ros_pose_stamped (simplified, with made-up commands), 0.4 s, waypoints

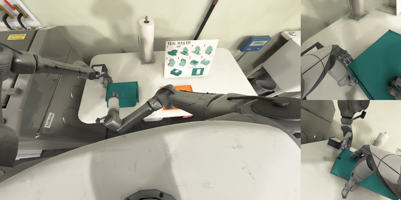R 483 186 820, 44 14 -89, 89 -18 42, 104, tips 8 -15 130, 25 110 135, 7 113 135, -11 113 132. L 650 214 824, -38 -12 -92, -87 39 31, 59, tips 12 -13 134, 25 -89 136, 7 -89 135, -11 -89 131. Base. Head -13 64. Camera 115 -11 1505, 43 -10 -90, -22 -97 0
right_pose: {position: {x: 0.4832, y: 0.1859, z: 0.8201}, orientation: {x: 0.735, y: 0.635, z: 0.218, w: 0.094}}
right_gripper: {position: 0.1037}
right_thumb: {thumb_x: 0.0082, thumb_y: -0.0153, thumb_z: 0.1301}
right_index: {index_x: 0.0248, index_y: 0.1105, index_z: 0.1355}
right_middle: {middle_x: 0.0066, middle_y: 0.1132, middle_z: 0.1351}
right_ring: {ring_x: -0.0114, ring_y: 0.1134, ring_z: 0.1317}
left_pose: {position: {x: 0.6496, y: 0.2135, z: 0.8242}, orientation: {x: 0.548, y: -0.812, z: -0.058, w: 0.194}}
left_gripper: {position: 0.0594}
left_thumb: {thumb_x: 0.0124, thumb_y: -0.0131, thumb_z: 0.1341}
left_index: {index_x: 0.0250, index_y: -0.0888, index_z: 0.1358}
left_middle: {middle_x: 0.0066, middle_y: -0.0887, middle_z: 0.1352}
left_ring: {ring_x: -0.0111, ring_y: -0.0886, ring_z: 0.1312}
base: {forward: 0.0000, left: 0.0000, turn_left: 0.000}
head: {pan: -0.227, tilt: 1.112}

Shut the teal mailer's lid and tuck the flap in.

right_pose: {position: {x: 0.4817, y: 0.1856, z: 0.8212}, orientation: {x: 0.735, y: 0.636, z: 0.215, w: 0.091}}
right_thumb: {thumb_x: 0.0082, thumb_y: -0.0108, thumb_z: 0.1323}
right_index: {index_x: 0.0248, index_y: 0.1116, index_z: 0.1347}
right_middle: {middle_x: 0.0066, middle_y: 0.1131, middle_z: 0.1351}
right_ring: {ring_x: -0.0113, ring_y: 0.1135, ring_z: 0.1317}
left_pose: {position: {x: 0.6487, y: 0.2136, z: 0.8194}, orientation: {x: 0.549, y: -0.811, z: -0.054, w: 0.193}}
left_gripper: {position: 0.0574}
left_thumb: {thumb_x: 0.0123, thumb_y: -0.0154, thumb_z: 0.1343}
left_index: {index_x: 0.0246, index_y: -0.0890, index_z: 0.1357}
left_middle: {middle_x: 0.0066, middle_y: -0.0894, middle_z: 0.1352}
left_ring: {ring_x: -0.0111, ring_y: -0.0887, ring_z: 0.1312}
